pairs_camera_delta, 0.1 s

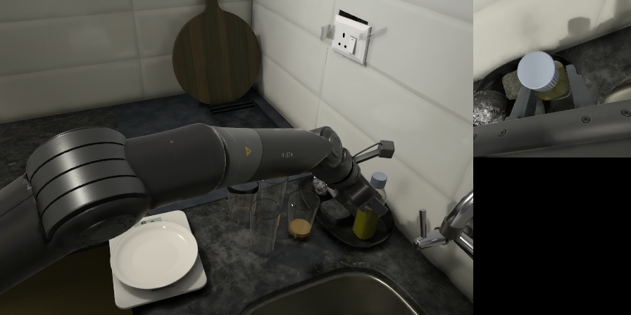R 285 91 810, 66 47 59, 29 57 -77, 42. Camera 1488, 1 -81 -58

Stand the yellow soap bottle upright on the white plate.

position x=-1 y=-24 z=-18 rotation rx=+0.0 ry=+0.0 rz=-0.1 grip=-8
